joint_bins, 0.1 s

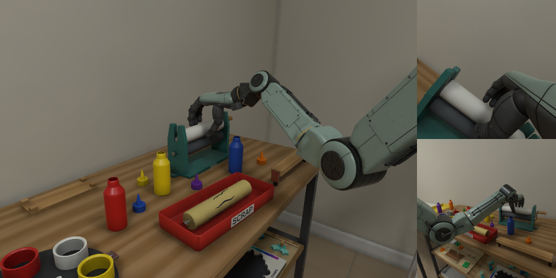R joints 33 30 84 33 -60 -35, 764 -289 132, 43 -1 -90, 90 0 43, 50, tips 20 22 149, 27 91 150, 5 91 150, -17 91 146. Torso joints 659. Base. Camera 215 469 403, 54 -78 -32, -82 -57 2

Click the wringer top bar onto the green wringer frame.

129 127 135 127 122 131 133 128 128 128 128 128 128 128 128 128 128 128 128 128 128 128 128
